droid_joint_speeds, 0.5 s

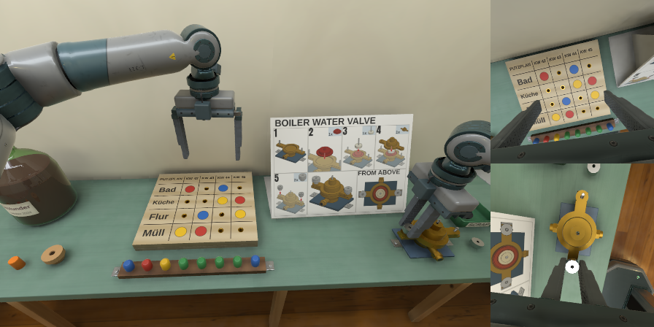R joints 106 68 -112 116 -88 81 133, 511 -404 73, 0 0 -100, -100 -8 0, 25. L joints 104 27 -91 93 -78 94 -114, 625 114 208, 0 0 -100, 0 -100 0, 128. Torso joints 587. Base. Camera 141 2 564, 78 4 -62, 4 -100 0

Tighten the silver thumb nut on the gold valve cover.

[-0.01, 0.01, 0.00, 0.00, 0.00, -0.01, -0.37, 0.69, 0.00, 0.00, 0.00, 0.00, 0.00, 0.00, 0.00, 0.00, 0.000, 0.000, 0.000, 0.000]
